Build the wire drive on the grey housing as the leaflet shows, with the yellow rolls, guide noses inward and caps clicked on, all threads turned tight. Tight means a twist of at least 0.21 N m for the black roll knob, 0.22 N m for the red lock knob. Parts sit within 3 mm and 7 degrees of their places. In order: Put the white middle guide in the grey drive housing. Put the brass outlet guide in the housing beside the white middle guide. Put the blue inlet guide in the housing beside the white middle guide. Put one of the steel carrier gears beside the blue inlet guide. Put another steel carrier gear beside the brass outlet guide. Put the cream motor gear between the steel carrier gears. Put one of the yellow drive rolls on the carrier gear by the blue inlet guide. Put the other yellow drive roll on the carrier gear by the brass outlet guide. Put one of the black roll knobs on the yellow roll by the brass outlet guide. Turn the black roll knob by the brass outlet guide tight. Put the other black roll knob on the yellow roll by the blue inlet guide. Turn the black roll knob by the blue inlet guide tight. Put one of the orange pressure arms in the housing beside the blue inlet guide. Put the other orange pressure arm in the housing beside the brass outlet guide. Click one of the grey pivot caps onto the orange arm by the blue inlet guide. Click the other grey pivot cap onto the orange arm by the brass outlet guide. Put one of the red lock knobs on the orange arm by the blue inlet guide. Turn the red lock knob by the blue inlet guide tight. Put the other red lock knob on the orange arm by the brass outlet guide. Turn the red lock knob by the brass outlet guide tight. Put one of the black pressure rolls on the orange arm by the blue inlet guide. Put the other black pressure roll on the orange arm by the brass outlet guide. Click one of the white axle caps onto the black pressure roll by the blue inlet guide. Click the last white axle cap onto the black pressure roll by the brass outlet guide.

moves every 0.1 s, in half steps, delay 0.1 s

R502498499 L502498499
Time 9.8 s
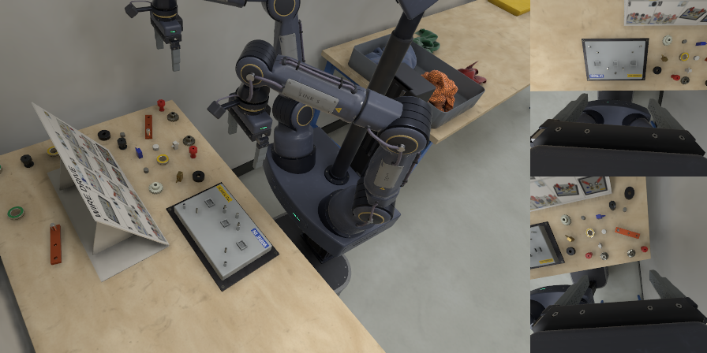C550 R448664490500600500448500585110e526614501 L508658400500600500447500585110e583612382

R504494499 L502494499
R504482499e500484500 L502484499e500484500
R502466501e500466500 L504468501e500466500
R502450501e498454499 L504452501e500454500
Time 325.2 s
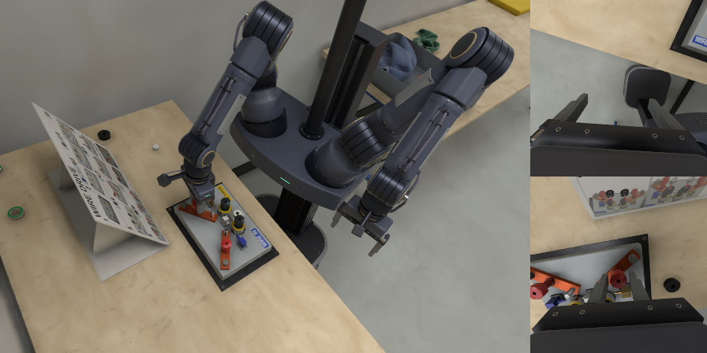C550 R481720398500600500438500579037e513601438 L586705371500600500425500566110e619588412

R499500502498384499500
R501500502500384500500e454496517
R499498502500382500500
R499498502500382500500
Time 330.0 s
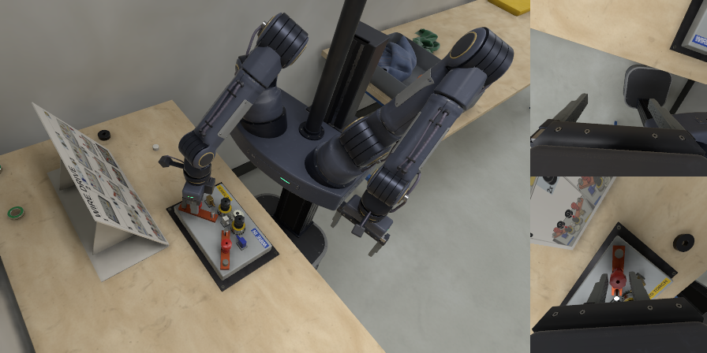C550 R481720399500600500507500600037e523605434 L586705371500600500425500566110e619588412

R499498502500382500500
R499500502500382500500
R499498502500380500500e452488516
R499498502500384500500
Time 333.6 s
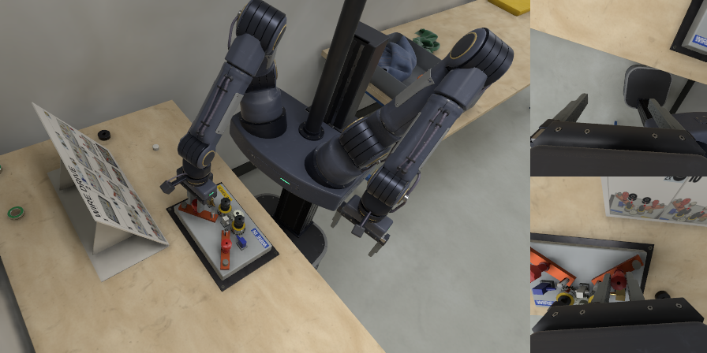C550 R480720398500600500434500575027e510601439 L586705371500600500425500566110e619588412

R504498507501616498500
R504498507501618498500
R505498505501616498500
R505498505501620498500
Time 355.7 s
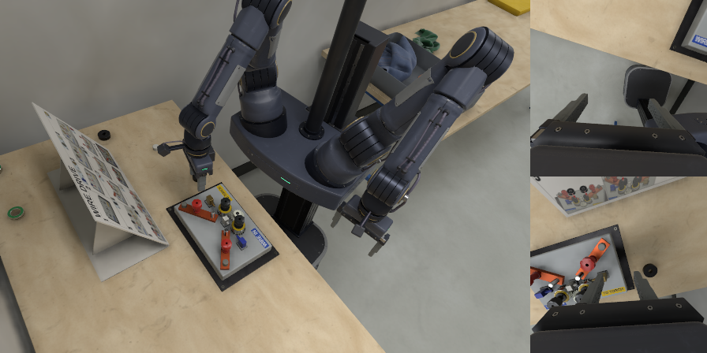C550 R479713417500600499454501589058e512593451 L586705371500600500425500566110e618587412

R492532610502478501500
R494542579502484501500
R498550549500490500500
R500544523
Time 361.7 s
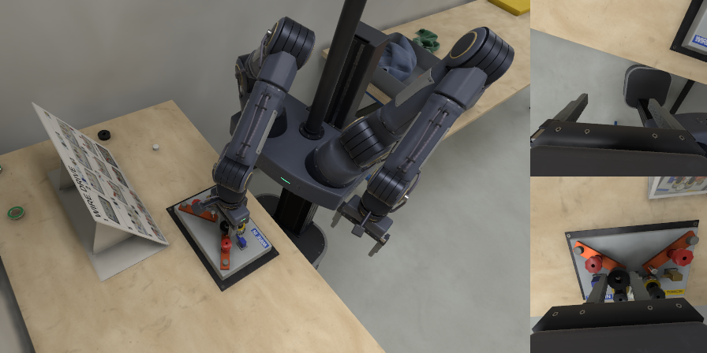C550 R503717380500600500439500580039e527606434 L586705371500600500425500566110e619587412

R499506504
R499508504
R499510502
R499510502
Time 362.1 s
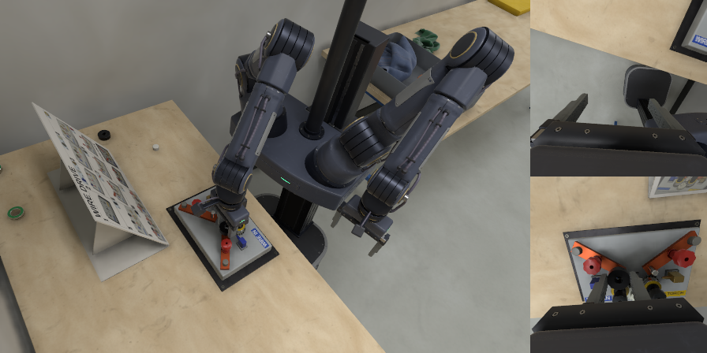C550 R502719380500600500439500580039e527607433 L586705371500600500425500566110e619587412

R499510502
R499510502
R501510504
R501508504
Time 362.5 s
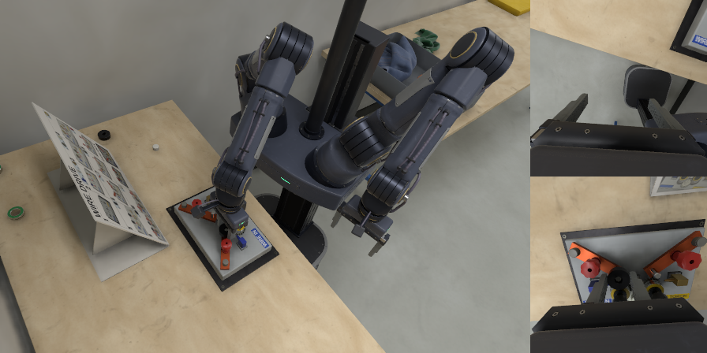C550 R502722380500600500439500580039e526608432 L586705371500600500425500566110e619587412

R499510502
R499510502
R499510502
R499508502
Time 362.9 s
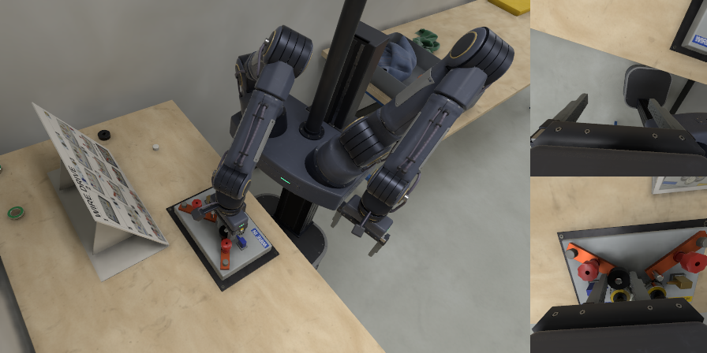C550 R502724380500600500439500580039e526610430 L586705371500600500425500566110e619587412

R499506504
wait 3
R501500502500500500510
R501500502500500500509
hold
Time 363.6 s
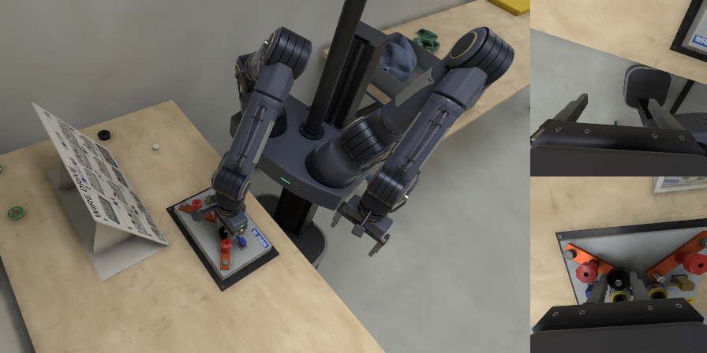C550 R502725380500600500440500580039e526610430 L586705371500600500425500566110e619587412

hold
hold
hold
R499496504
R499482504
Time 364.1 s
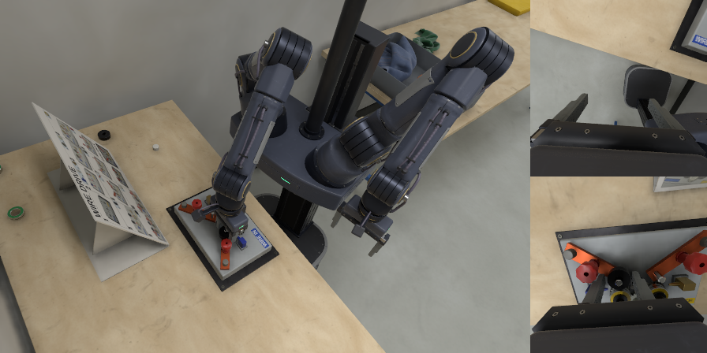C550 R503725380500600500439500580048e526610430 L586705371500600500425500566110e619587412

R499462502
R499434502e511470530
R494416507500500500510e510462540
R478416519
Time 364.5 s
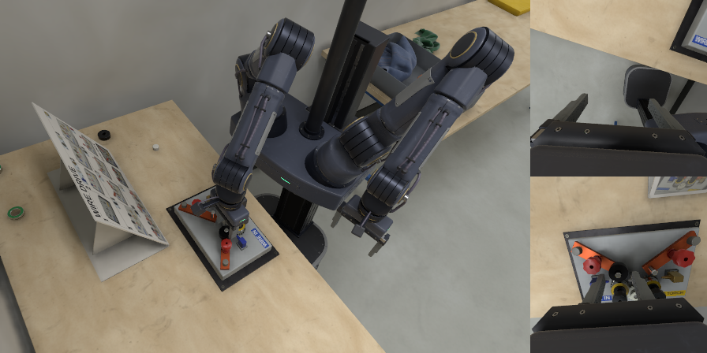C550 R502716381500600500439500580048e527607433 L586705371500600500425500566110e619587412

R457438536
R431466560500498500500
R411492578
R401506586500498500500
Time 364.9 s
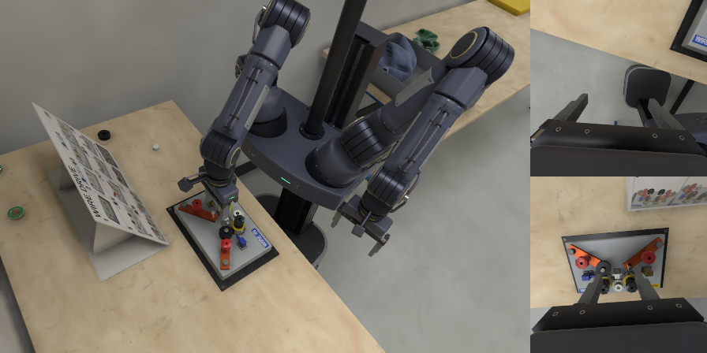C550 R492705389500600500439500579058e523598442 L586705371500600500425500566110e618587412

R399508587500498500500
R398510591500498500500e437484529
R398510589500498500500e439490528
R400508590
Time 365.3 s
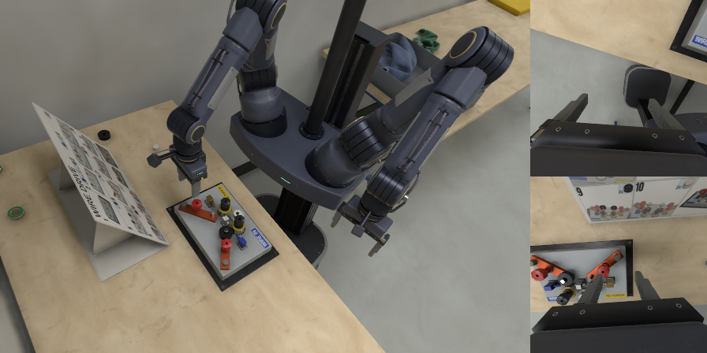C550 R471708407501600500438501578058e509594449 L586705371500600500425500566110e618587412

R401508588499496502500
R398510589
R399510585502498501500
R399508587502498501500
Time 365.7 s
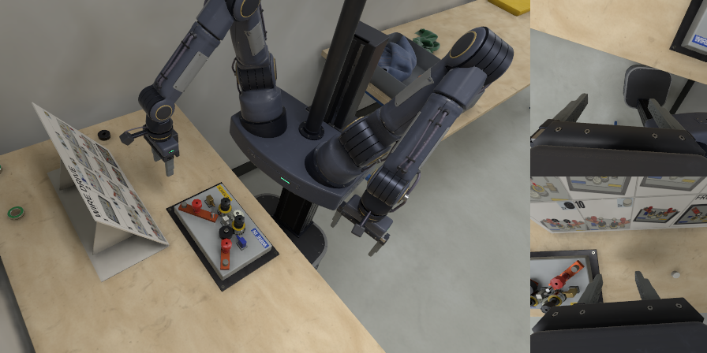C550 R451710425500600499436501577058e495593456 L586705371500600500425500566110e619587412

R401508586
R400508590499498502500e438514525
R398508589499498502500
R399510587500496500500
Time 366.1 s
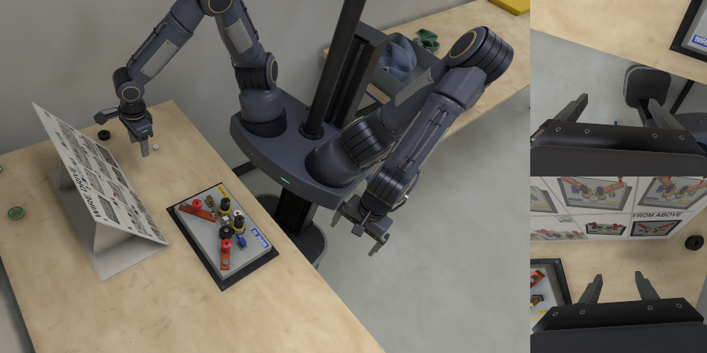C550 R430712443500600500435500576058e482595462 L586704371500600500425500566110e619587412

R401510586
R401510588
R401510588499498502500
R407514581
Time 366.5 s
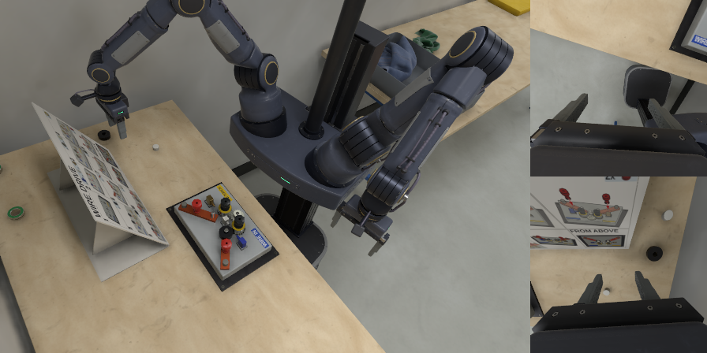C550 R410714461501600500433501575058e468601468 L586705371500600500425500566110e619587412

R415524573499498502500
R440540555e449550505
R467552531e460546496
R489544512
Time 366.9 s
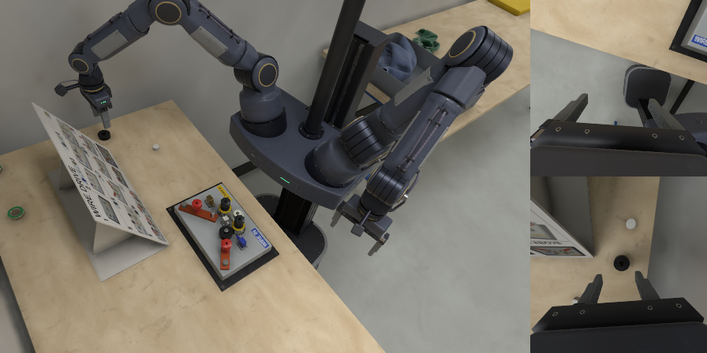C550 R395720474501600499432501574058e455610472 L586704371500600500425500566110e619587412

R497530503
R501514502
R502504501500498500500
hold
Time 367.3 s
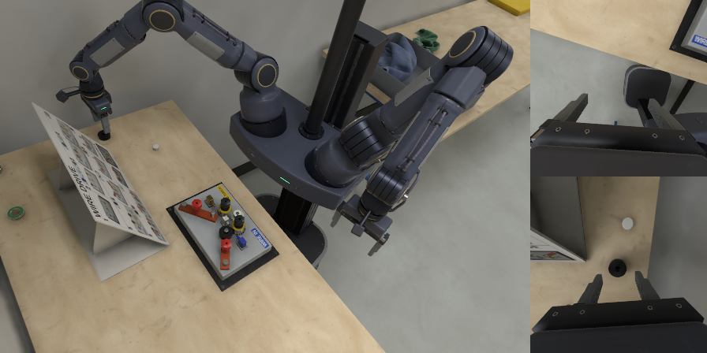C550 R393726475500600500432500574058e452615472 L586704371500600500425500566110e619587412

hold
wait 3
R502498499
hold
hold
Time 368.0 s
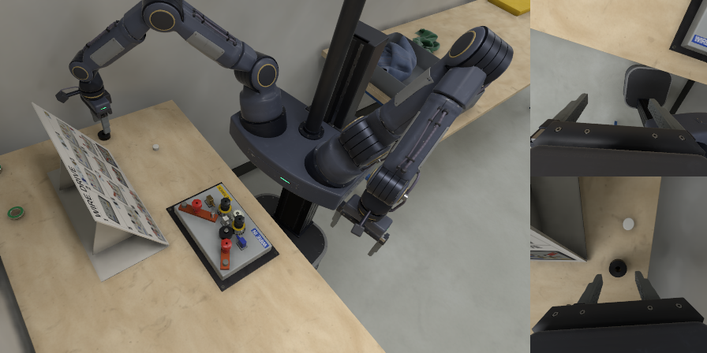C550 R393726474500600500432501573058e451615472 L586704371500600500425500566110e619587412

hold
R502510499
R502524499
R502538499
R501544498
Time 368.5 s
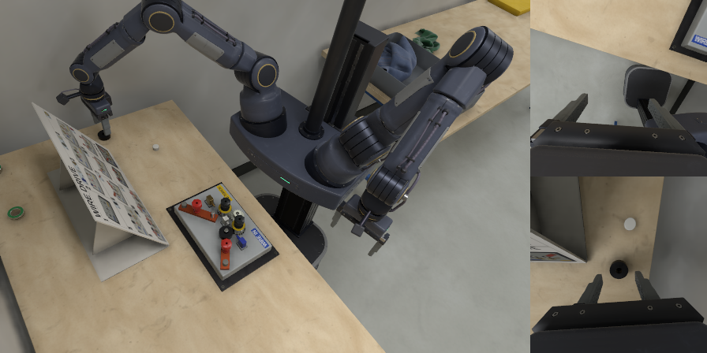C550 R394728474500600500432501573058e451616471 L586704371500600500425500566110e619587412

R502538499
R502526501
hold
hold
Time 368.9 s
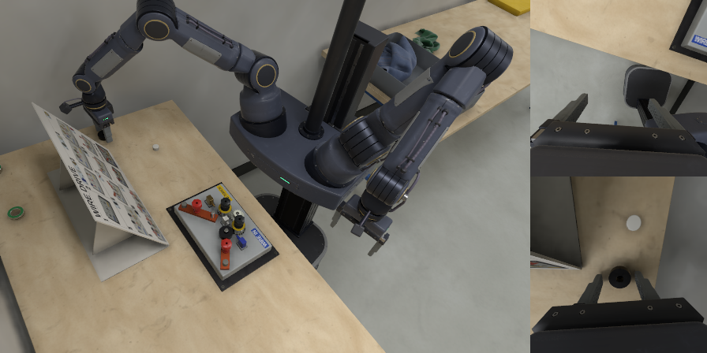C550 R394736474501600500432501573058e448621470 L586704371500600500425500566110e619587412

R502498501
R502500501500500500469
hold
hold
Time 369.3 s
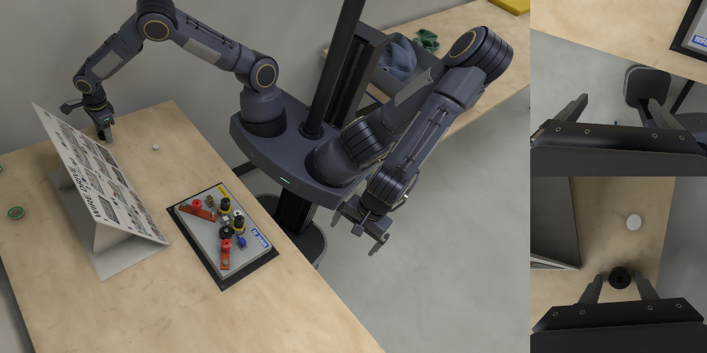C550 R394737474500600500432501573058e447621470 L586704371500600500425500566110e619587412

hold
hold
hold
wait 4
R502482501
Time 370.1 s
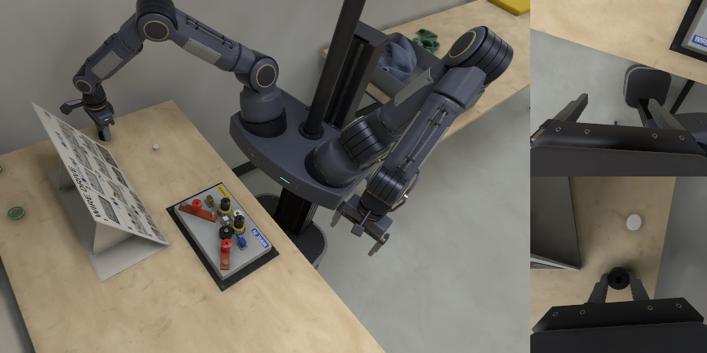C550 R394737474500600500432501573036e447621470 L586704371500600500425500566110e619587412

R504462499
R522438493500502500500
R549426486
R584436472500502500500
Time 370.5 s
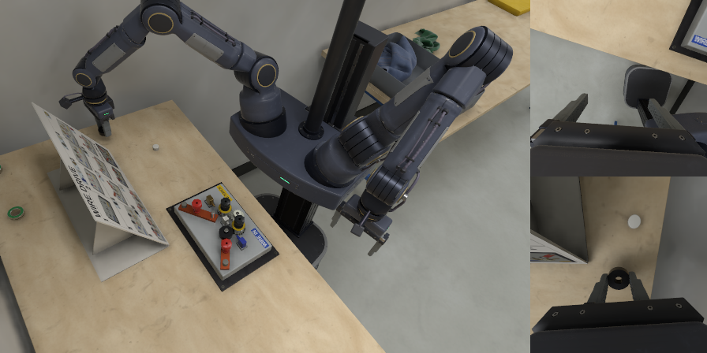C550 R396728473500600499432501574036e451616471 L586704371500600500425500566110e619587412

R610458458502502501500
R619474440e577444475
R612476426500504500500e575454468
R607476416
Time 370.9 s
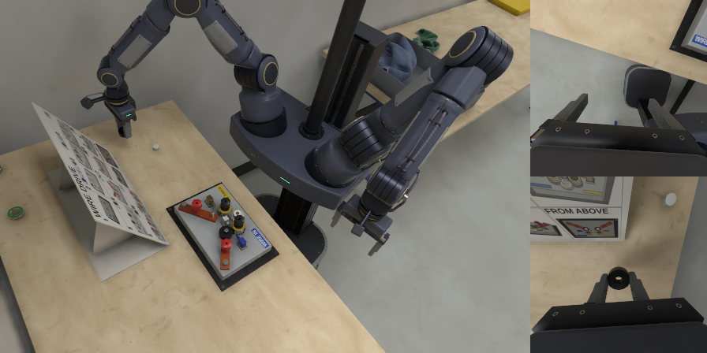C550 R418720463500600500433500575036e466602469 L586705371500600500425500566110e619587412

R604476411501504498500
R599478412
R602476411501502498500
R604476409498504499500
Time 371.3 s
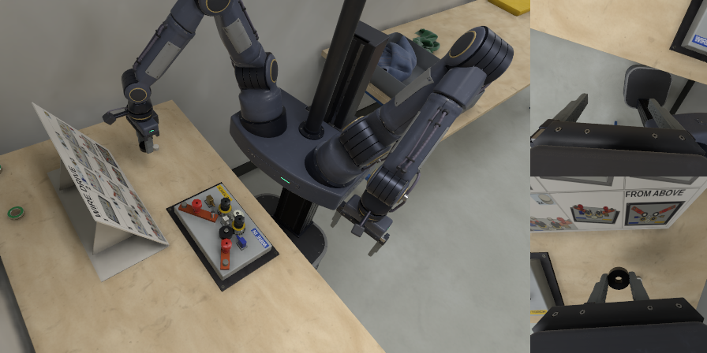C550 R438716444500600501435500576036e481595462 L586705371500600500425500566110e618587412

R604476409e582486470
R602476411498504499500
R602476411
R600476410500502500500
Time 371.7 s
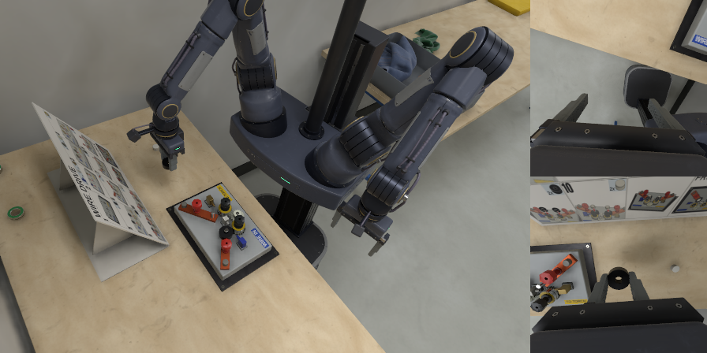C550 R459711425500600500438500578036e497592456 L586705371500600500425500566110e619587412

R600478408500502500500
R599478412501504498500
R599480414e571512475
R588492426498502499500e561518472
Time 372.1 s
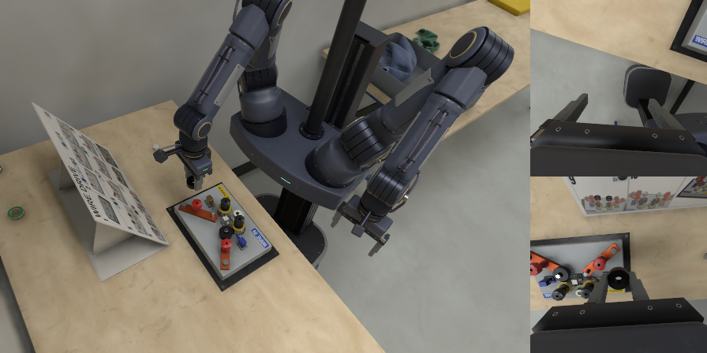C550 R480706406500600501439499579036e513593451 L586705371500600500425500566110e618587412

R569510440498502499500e545522468
R545536462
R521554483
R505552497
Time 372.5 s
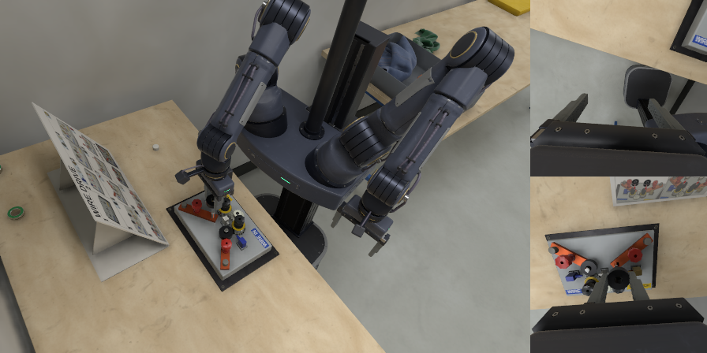C550 R492711395500600500440500580036e523597444 L586705371500600500425500566110e618587412

R499534502
hold
R501502502
R499498502
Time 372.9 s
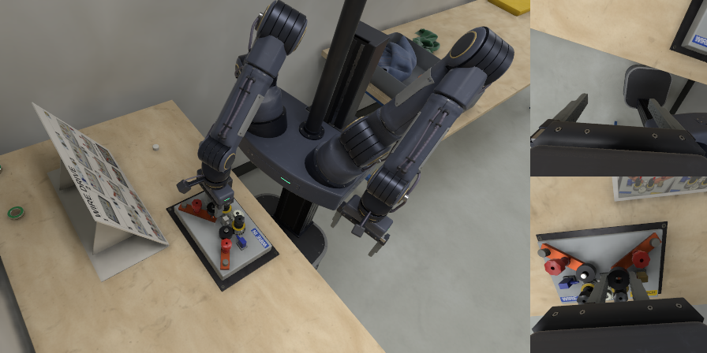C550 R493717395500600500440500580036e522601439 L586705371500600500425500566110e618587412

hold
hold
hold
hold
hold
R499498504
hold
hold
R499498504
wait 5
R499500502
R500502500
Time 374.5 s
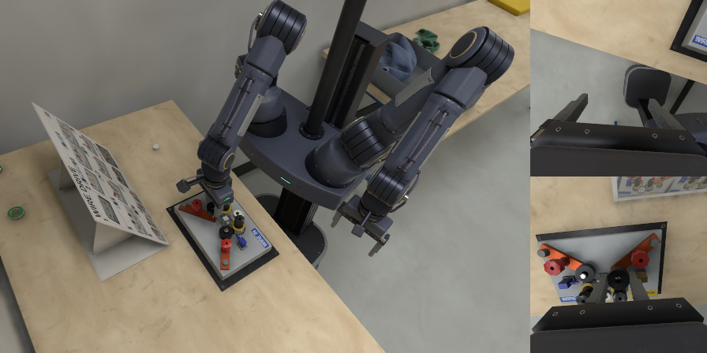C550 R492717395500600500440500580036e521601439 L586705371500600500425500566110e618587412

R498506499
R498508499
R499508502
R501508502
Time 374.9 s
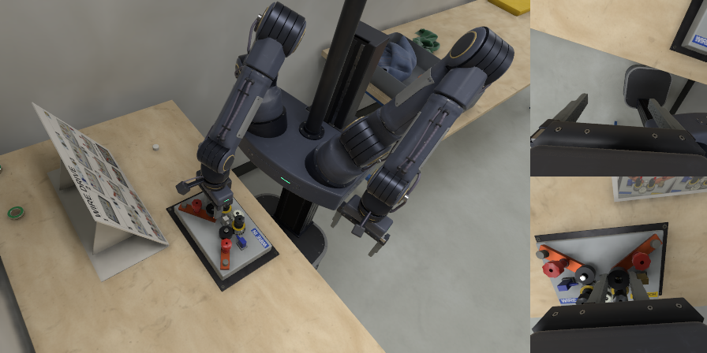C550 R492719394500600500440500580036e521602438 L586705371500600500425500566110e618587412

R501508502
R499510502
R499510502
R499508504
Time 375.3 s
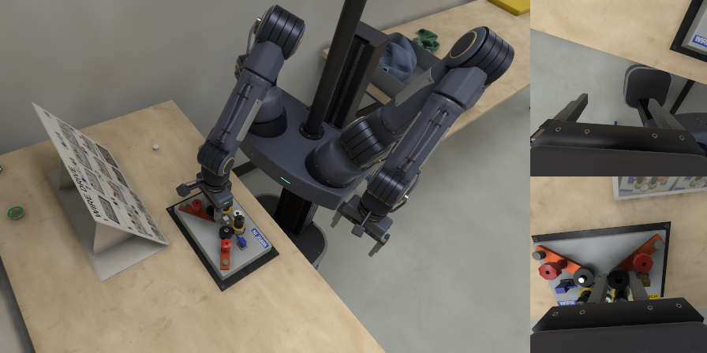C550 R492721394500600500440500580036e521603437 L586705371500600500425500566110e618587412

R499508504
R499508502
R499510502
R499508502
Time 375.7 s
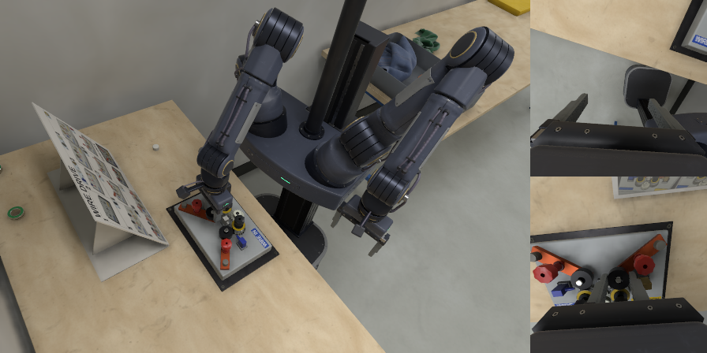C550 R492723394500600500440500580036e520604435 L586705371500600500425500566110e618587412

R499508502
R501508502
hold
hold
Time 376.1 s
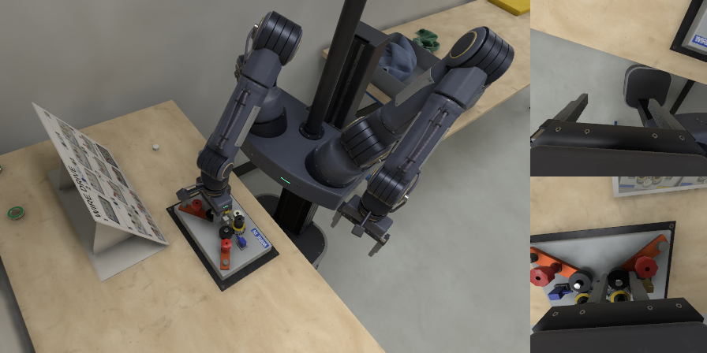C550 R492725394500600500440500580036e519605434 L586705371500600500425500566110e618587412

R499500502
hold
hold
R499500504500500500511
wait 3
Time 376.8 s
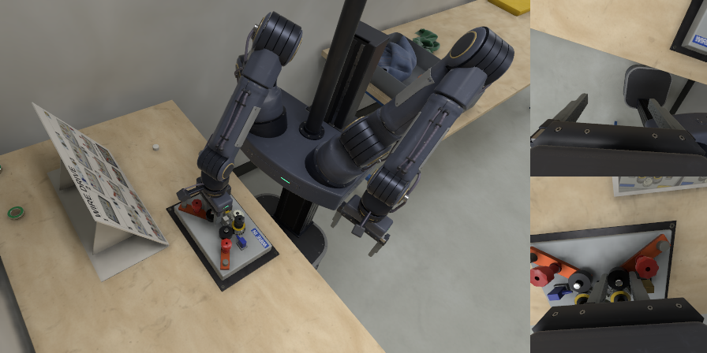C550 R492725394500600500440500580045e519605434 L586705371500600500425500566110e618587412

R499500502
hold
R499490502
R501472502
R499446502
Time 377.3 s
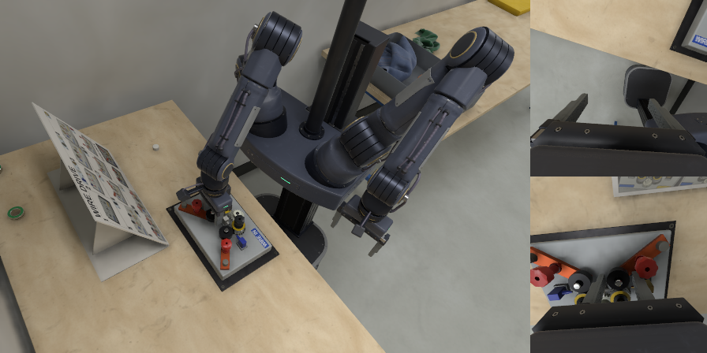C550 R492724394500600500440500580047e519605434 L586705371500600500425500566110e618587412

R499420504
R486412515500500500491
R466426535e495462552
R440456557e476470543
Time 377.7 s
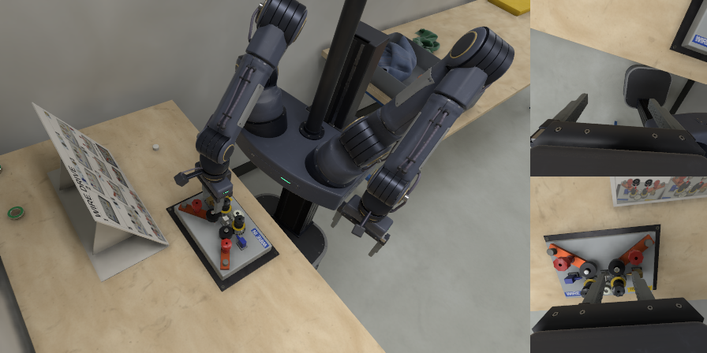C550 R490709396500600500440500580047e521598443 L586705371500600500425500566110e618587412

R416484575
R402504590
R399510594
R399510596
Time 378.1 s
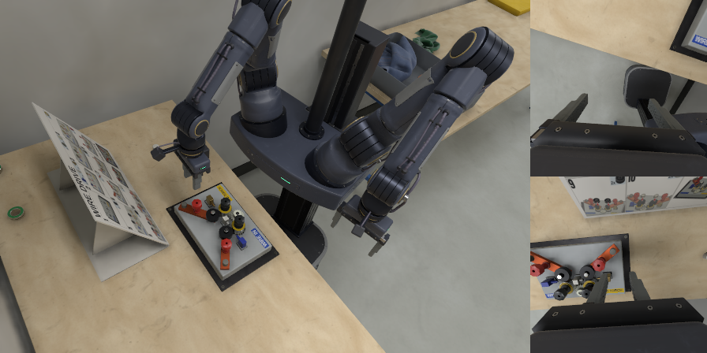C550 R473706411501600500440500580038e512592451 L586705371500600500425500566110e618587412

R399508594499500502500
R399508594e437498529
R399508594
R400508592
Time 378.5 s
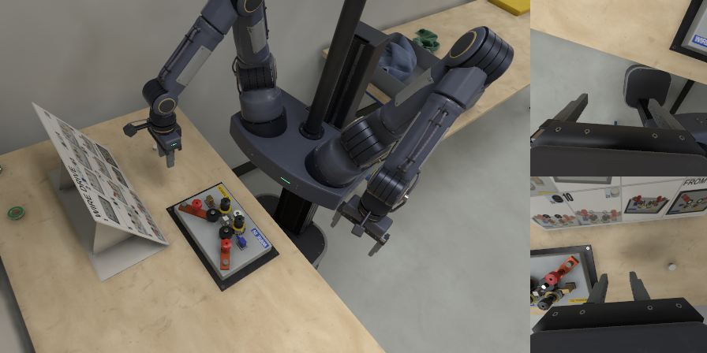C550 R452708430500600499440501580038e498591458 L586705371500600500425500566110e618587412

R399508594
R399508596
R402508592
R400508590e435526520
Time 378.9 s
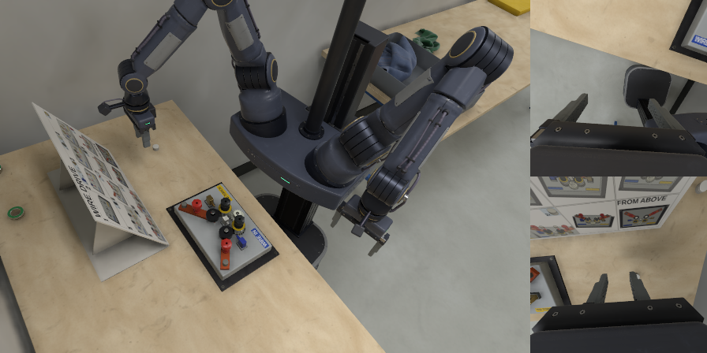C550 R432710449500600499440501580038e483593465 L586705371500600500425500566110e618587412

R400510592e435530518
R396510582500498500500e432538515
R386510572
R376508546
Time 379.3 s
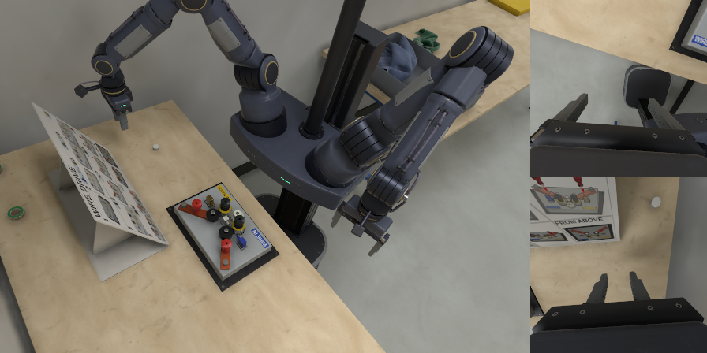C550 R410712467501600500439501579038e469599469 L586705371500600500425500566110e619587412

R373510512
R376512482
R381516467
R404530465
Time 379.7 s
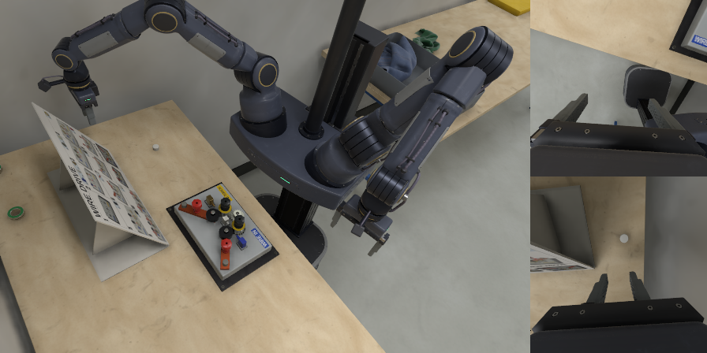C550 R384715469501600500439501579038e453614469 L586704371500600500425500566110e619587412

R440548476
R471552486
R489540493
R499522498
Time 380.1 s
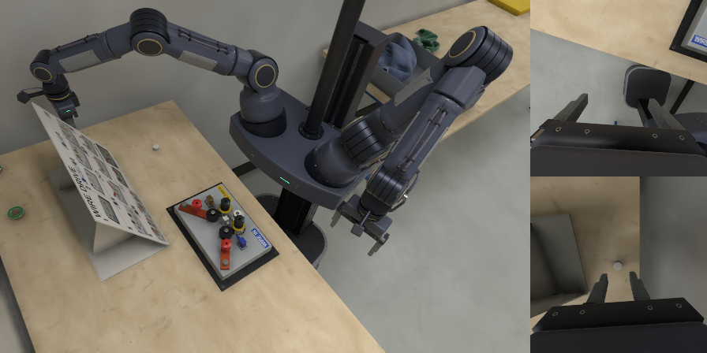C550 R372724465501600500439501579038e443630467 L586704371500600500425500566110e619587412

R502508499
hold
hold
hold
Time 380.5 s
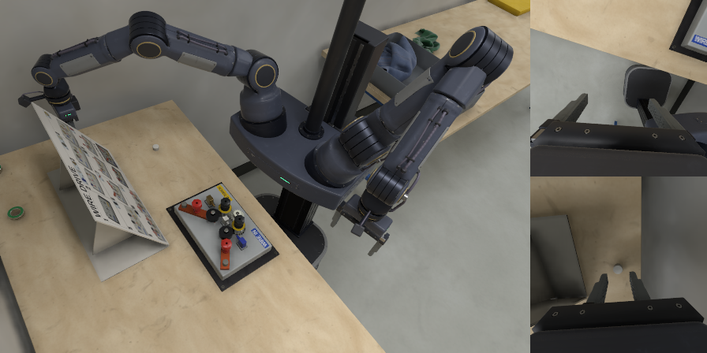C550 R372726464501600500439501579038e442632467 L586704371500600500425500566110e619587412

hold
hold
hold
R504496499
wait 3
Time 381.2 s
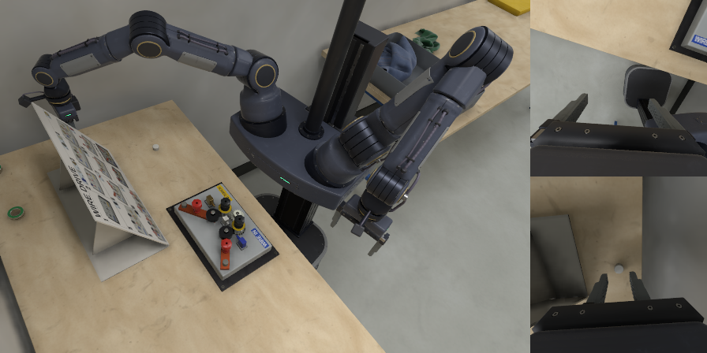C550 R373726464500600500439501579038e443632467 L586704371500600500425500566110e619587412

R500510500
R500524500
R502540499
R502546499
R502538501
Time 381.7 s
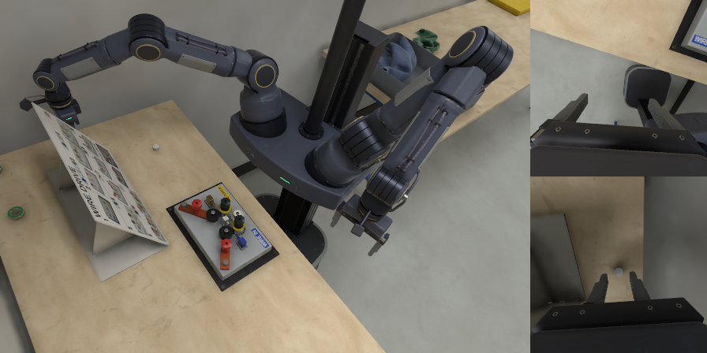C550 R373731464500600500439501579038e441635467 L586704371500600500425500566110e619587412

R502524501
R502508501
hold
hold
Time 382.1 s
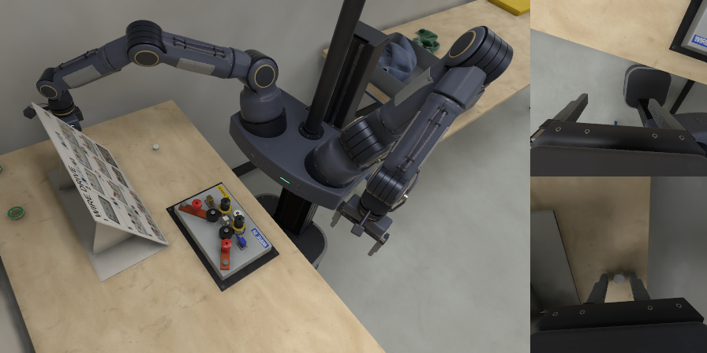C550 R373737464500600500439501579038e440638466 L586704371500600500425500566110e619587412

R502498501499500502461
hold
hold
hold
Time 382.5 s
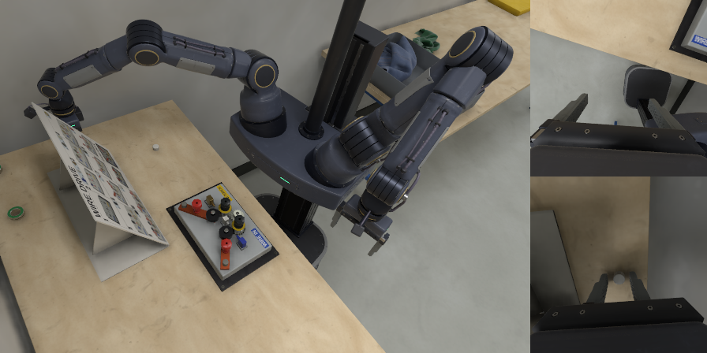C550 R373737464500600499439500579032e440638466 L586704371500600500425500566110e619587412

R502500501
R502500501
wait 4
R502482501e502496492
R501462502
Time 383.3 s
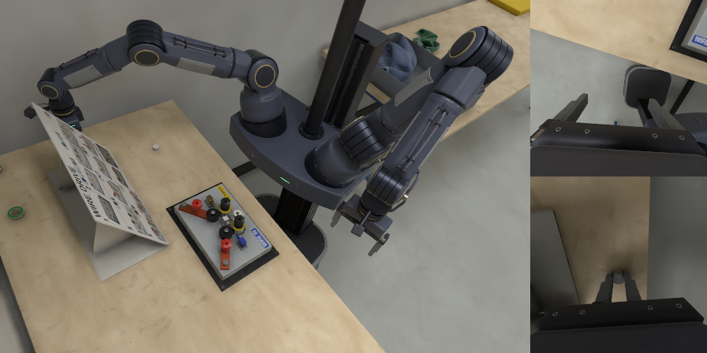C550 R373737464500600500439500579020e440638466 L586704371500600500425500566110e619587412

R497440510
R496432522
R496446538
R507470551
